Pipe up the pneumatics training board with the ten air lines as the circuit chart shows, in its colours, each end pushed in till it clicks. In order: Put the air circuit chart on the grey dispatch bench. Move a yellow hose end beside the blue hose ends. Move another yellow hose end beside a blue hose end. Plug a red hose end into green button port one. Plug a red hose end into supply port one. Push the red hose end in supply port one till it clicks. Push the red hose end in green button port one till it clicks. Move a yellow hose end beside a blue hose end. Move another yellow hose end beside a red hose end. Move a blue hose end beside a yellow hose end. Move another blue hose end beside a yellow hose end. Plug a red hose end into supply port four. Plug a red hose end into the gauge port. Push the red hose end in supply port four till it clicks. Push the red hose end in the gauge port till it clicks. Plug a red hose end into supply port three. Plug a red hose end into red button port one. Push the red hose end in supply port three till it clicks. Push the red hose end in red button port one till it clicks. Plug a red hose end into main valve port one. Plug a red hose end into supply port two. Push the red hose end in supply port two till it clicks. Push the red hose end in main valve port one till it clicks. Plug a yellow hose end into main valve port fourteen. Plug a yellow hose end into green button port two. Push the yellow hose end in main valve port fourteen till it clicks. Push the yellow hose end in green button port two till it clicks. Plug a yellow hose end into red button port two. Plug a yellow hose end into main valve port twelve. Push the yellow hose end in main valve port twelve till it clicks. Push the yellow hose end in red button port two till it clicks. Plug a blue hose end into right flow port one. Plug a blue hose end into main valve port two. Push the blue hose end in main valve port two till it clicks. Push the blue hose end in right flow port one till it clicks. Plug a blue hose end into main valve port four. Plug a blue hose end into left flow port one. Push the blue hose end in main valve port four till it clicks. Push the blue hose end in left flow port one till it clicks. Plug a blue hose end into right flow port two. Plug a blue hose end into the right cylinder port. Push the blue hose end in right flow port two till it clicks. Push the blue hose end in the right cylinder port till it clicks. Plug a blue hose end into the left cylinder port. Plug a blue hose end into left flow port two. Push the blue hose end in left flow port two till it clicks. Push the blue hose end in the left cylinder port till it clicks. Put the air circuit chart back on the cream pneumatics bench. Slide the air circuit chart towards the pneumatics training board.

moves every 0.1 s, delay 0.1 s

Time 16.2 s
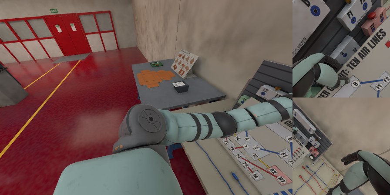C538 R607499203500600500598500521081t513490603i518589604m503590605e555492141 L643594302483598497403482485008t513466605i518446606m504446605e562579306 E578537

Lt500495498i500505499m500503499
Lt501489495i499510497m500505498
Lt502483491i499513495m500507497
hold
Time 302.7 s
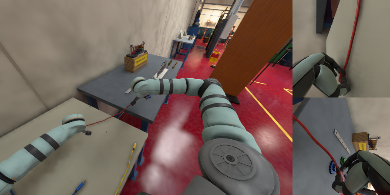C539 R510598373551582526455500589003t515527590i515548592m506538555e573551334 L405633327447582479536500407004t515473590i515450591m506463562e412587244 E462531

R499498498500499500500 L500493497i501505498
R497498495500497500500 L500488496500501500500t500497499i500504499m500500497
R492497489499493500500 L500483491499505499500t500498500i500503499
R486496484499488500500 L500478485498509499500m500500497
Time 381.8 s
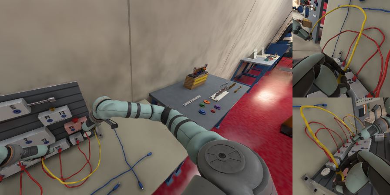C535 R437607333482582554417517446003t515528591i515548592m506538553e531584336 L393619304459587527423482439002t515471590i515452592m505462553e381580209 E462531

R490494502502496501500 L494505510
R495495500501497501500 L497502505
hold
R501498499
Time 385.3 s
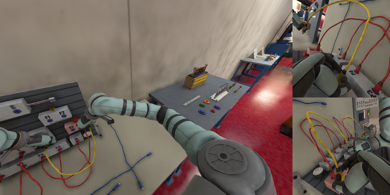C535 R431605335476580554421517441003t515528591i515548592m506538553e528583335 L385623316465591522419483444004t517473590i516450592m505462552e385580223 E462531

L502498497503500500500t499505501i499493499m500501502
L503498496507499499500t498505501i499493499m500501505
L505498494513499498500t498503500i499496499m500500506
L505499492518499498500t499500500m500500505
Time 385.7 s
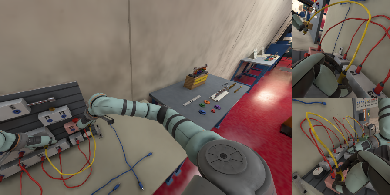C535 R431605335476580554421517441003t515528591i515548592m506538553e528583335 L385623315466590527419486443011t516477591i515445591m505463554e385582220 E462531

L505499493517499498500m500500505
L504499494512499498500m500501504
L502500497507499499500i500501501
hold
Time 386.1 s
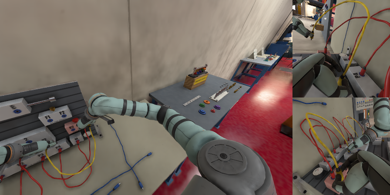C535 R431605335476580555421517441003t515528591i515548592m506538553e528583336 L387622313468583546420502440011t515477591i514444591m505463561e385589209 E462531

hold
hold
L502498498t500498500i500503500
L503498497t500495500i501505500
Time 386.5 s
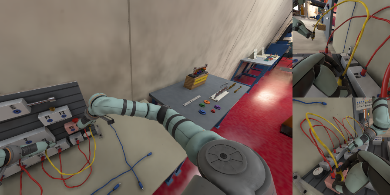C535 R431605335476580554421517441003t515528591i515548592m506538553e528583335 L387623313468582548420504440011t515477591i514444592m505464562e385590207 E462531

Li501505500
L502498500i501506500
L501497501i500505500
L500498501t500499500i500506500
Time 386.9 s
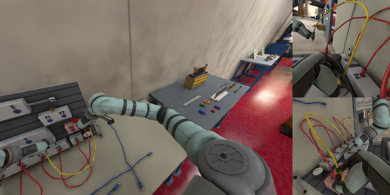C535 R431605335476580555421517441003t515528591i515548592m506538553e528583335 L388622313468582548420504440003t515472591i515451592m505464562e385590207 E462531

L500498501t500498500i501506500
L500498501t500497500i501505499
L500498501t500499499i501502498
Lt500496497i501504496m500500499
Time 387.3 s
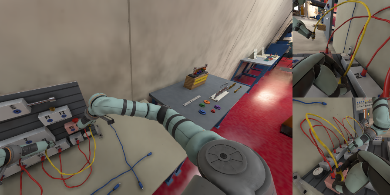C535 R431605335476580555421517441003t515528591i515548592m506538553e528583335 L387622313468582548420504440000t515472591i516455593m505464562e385590208 E462531

L500498502t500493496i501507495m500500497
L500497502t500492496i501508495
L500497502m500500497
L500497503m500500497
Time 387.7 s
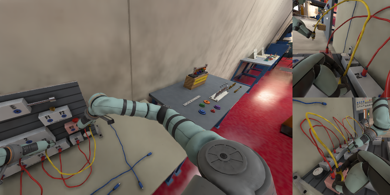C535 R431605335476580555421517441003t515528591i515548592m506538553e528583336 L387622314468582548420504440001t516473590i516455592m506464559e385590209 E462531

hold
Lm500500497
hold
hold
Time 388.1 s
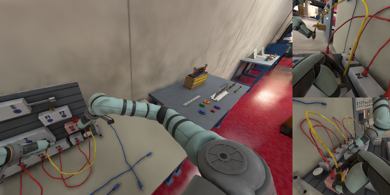C535 R431605335476580555421517441003t515528591i515548592m506538553e527583336 L387622314468582548420504440001t516473590i516455592m506464555e385590209 E462531

Lm500500498
L499498502
L497498504
L495499505
L494499506m500499499
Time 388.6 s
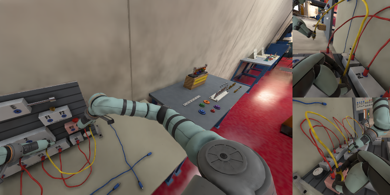C535 R431604335476580555421517441003t515528591i515548592m506538553e527583336 L387622315468582548420504440001t517473590i516455591m506464554e384590210 E462531

L493499507
L494500506
hold
hold
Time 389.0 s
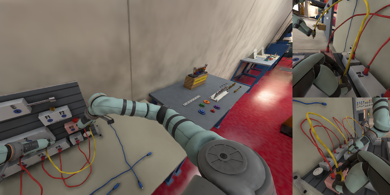C535 R431605336476580555421517441003t515528591i515548592m506538553e527583336 L386622316468582548420504440002t517473591i516455590m506463553e384590211 E462531

L497498502t498492497i501506498
L498498501t498497498i500499500m500500504
L500499500t497502500i498492501m500500506
L502499499t497505501i498489501m500499507
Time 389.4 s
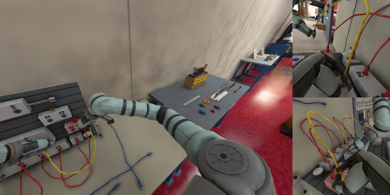C535 R431605335476580554421517441003t515528591i515548592m506538553e527583336 L386622316468582548420504440002t517473590i516454590m506463556e385590210 E462531

Lt497506501i498488502m500500505
Lt496505501i499494501m500500502
L502496499t499502499i500498500m500501502
L503494498t500500499
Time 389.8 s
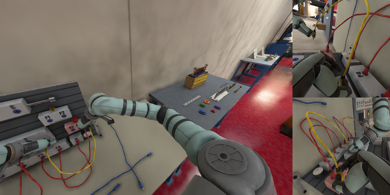C535 R431605335476580554421517441003t515528591i515548592m506538553e528583335 L387622315468582548420504440013t514478591i514443592m506463561e385590210 E462531

L504489495t501499500i500501500
L505485494
L505485495
L504488496
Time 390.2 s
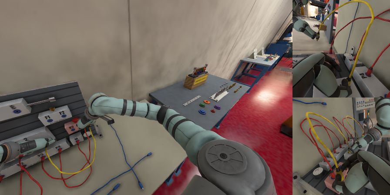C535 R431605335476580555421517441003t515528591i515548592m506538553e528583335 L388617313468582548420503440011t515477591i514444592m506463562e384587208 E462531

L502493497
Rt502519489i505481485
hold
hold
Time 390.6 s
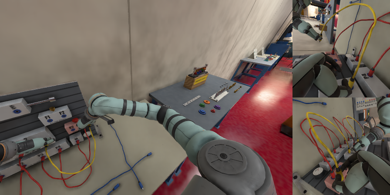C535 R431605335476580554421517441003t515528591i515548592m506538553e528583335 L389615313468582548420504440011t515477591i514444592m506463562e383586207 E462531

L500496497499500501500t500501500i500499500
R500499498 L499494493
R497501493499500499500 L497491488498500502500
R492504489498501499500 L495488483497500504500i500499500
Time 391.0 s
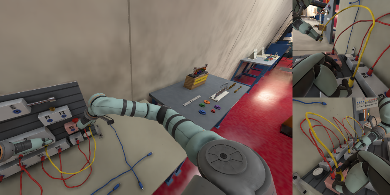C535 R431605334477581554421517441003t515527591i515548592m506538553e528583335 L388614311467582547420502440012t515478591i514443592m506463562e383585206 E462531

R484507487498501498500 L493486479496501505500
R476510487497500498500 L492485478496500505500
R471513490497500498500 L491485479496500505500
R469514493497500498500 L490485480496500505500
